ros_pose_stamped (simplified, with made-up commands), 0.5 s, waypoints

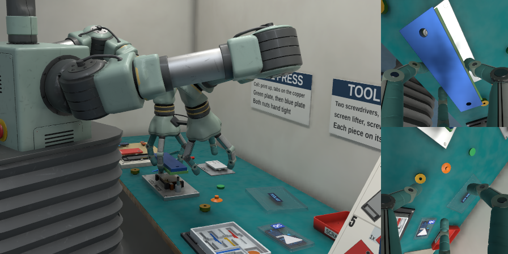R 421 -229 934, 39 -1 -92, 84 -41 36, 86, tips 0 -51 146, 45 26 147, -44 25 146. L 451 -17 877, 1 -1 -100, 90 -43 1, 63, tips 0 46 147, 30 -21 146, -30 -22 146. Base. Camera -510 -985 1290, 73 65 -22, 67 -74 1
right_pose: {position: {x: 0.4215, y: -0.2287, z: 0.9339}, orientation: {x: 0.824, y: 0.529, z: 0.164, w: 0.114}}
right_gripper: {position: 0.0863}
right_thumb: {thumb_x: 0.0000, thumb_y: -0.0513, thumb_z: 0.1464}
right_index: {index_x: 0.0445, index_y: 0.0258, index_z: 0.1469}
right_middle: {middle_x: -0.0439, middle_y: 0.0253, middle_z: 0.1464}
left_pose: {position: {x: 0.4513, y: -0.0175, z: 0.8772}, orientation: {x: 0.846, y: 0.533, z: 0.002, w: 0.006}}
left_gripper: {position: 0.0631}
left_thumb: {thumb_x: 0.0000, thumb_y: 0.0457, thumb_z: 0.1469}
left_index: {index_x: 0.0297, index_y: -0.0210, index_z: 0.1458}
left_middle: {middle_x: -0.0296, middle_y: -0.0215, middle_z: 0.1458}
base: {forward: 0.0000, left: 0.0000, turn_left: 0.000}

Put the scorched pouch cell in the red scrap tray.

right_pose: {position: {x: 0.4413, y: -0.1601, z: 0.9158}, orientation: {x: 0.834, y: 0.535, z: 0.110, w: 0.073}}
right_gripper: {position: 0.0865}
right_thumb: {thumb_x: 0.0000, thumb_y: -0.0515, thumb_z: 0.1464}
right_index: {index_x: 0.0443, index_y: 0.0256, index_z: 0.1461}
right_middle: {middle_x: -0.0443, middle_y: 0.0254, middle_z: 0.1464}
left_pose: {position: {x: 0.4825, y: 0.0420, z: 0.9215}, orientation: {x: 0.845, y: 0.535, z: 0.004, w: 0.008}}
left_gripper: {position: 0.0480}
left_thumb: {thumb_x: 0.0000, thumb_y: 0.0303, thumb_z: 0.1436}
left_index: {index_x: 0.0236, index_y: -0.0109, index_z: 0.1428}
left_middle: {middle_x: -0.0226, middle_y: -0.0094, middle_z: 0.1428}
base: {forward: 0.0002, left: 0.0001, turn_left: 0.000}
